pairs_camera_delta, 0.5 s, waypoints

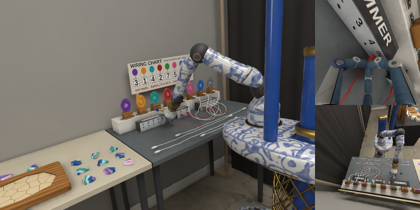R 55 112 1464, -24 60 76, 52 -58 63, 0, tips 0 -8 133, 5 4 131, -7 7 134. Base. Camera 1347, -11 -96 -26

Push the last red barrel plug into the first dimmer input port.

position x=+2 y=-1 z=-4 rotation rx=+0.3 ry=+0.7 rz=+0.6 grip=+37 thumb thumb_x=+0 thumb_y=-20 thumb_z=+0 index index_x=+19 index_y=+10 index_z=+2 middle middle_x=-18 middle_y=+8 middle_z=-2 | base forward=+0 left=+0 turn_left=+0.0
